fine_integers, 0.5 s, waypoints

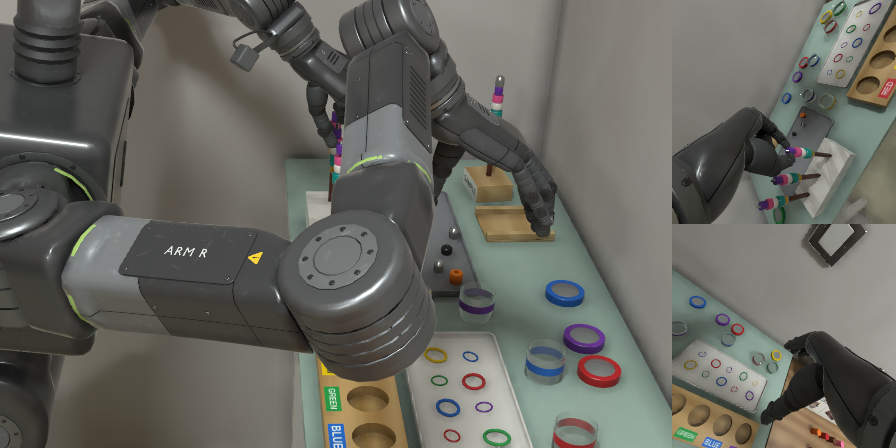R 471 -98 1055, 0 0 -100, 100 0 0, 96, tips 15 -12 123, 21 106 124, 4 106 125, -13 107 122, -28 104 102. L 367 288 958, 10 22 -97, -91 42 0, 1, tips 15 -35 125, 16 -58 126, 7 -44 70, -10 -41 62, -22 -39 57. Base. Camera 235 -1071 1584, 8 87 -48, 100 -7 4
47082,-9817,105464,-22223,-22202,41,9600,1493,-1203,12307,2112,10564,12424,394,10632,12533,-1255,10667,12163,-2816,10435,10223,36696,28753,95764,-15779,24704,1933,143,1538,-3450,12502,1573,-5826,12556,674,-4361,7013,-1005,-4074,6233,-2163,-3912,5661,0,0,0

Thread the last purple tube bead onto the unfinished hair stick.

47091,-9819,105457,-22224,-22205,34,9600,1492,-1200,12307,2112,10562,12425,393,10631,12533,-1256,10666,12164,-2816,10434,10224,36676,28757,95442,-15787,24697,1929,701,1521,-3013,12515,1470,-6226,12569,666,-4343,7071,-1010,-4083,6207,-2132,-3914,5660,-12,-6,1
